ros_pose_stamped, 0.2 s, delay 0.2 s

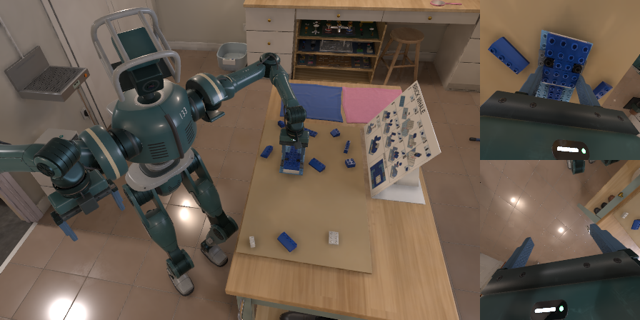R 338 -341 378, 0 0 -100, 0 100 0, 110. L 326 405 55, 1 1 -100, -81 -58 -1, 63. Base. Camera 913 -365 1008, -54 45 -71, 68 74 -5
right_pose: {position: {x: 0.3380, y: -0.3413, z: 0.3776}, orientation: {x: 0.000, y: 1.000, z: 0.001, w: 0.001}}
right_gripper: {position: 0.1100}
left_pose: {position: {x: 0.3256, y: 0.4054, z: 0.0546}, orientation: {x: -0.889, y: 0.458, z: -0.004, w: 0.005}}
left_gripper: {position: 0.0627}
base: {forward: 0.0000, left: 0.0000, turn_left: 0.000}

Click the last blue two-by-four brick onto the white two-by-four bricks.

right_pose: {position: {x: 0.3394, y: -0.3401, z: 0.3778}, orientation: {x: 0.000, y: 1.000, z: 0.000, w: 0.000}}
left_pose: {position: {x: 0.3259, y: 0.4053, z: 0.0471}, orientation: {x: -0.889, y: 0.458, z: -0.002, w: 0.002}}
left_gripper: {position: 0.0526}
base: {forward: -0.0001, left: 0.0001, turn_left: 0.000}
